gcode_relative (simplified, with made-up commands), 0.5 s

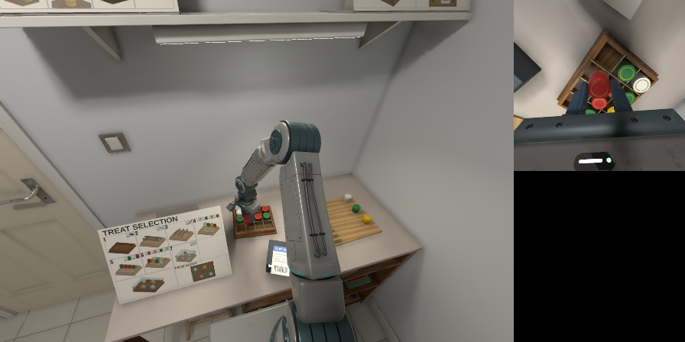R 560 35 107, 1 1 -100, 81 58 1, 34. Base. Head -14 40. Camera 6 130 856, 74 -19 -64, -24 -97 0

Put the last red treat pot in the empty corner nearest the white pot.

G91 G1 X0.9 Y26.3 Z-9.4 A-0.2 B0.1 C2.3 S0.0
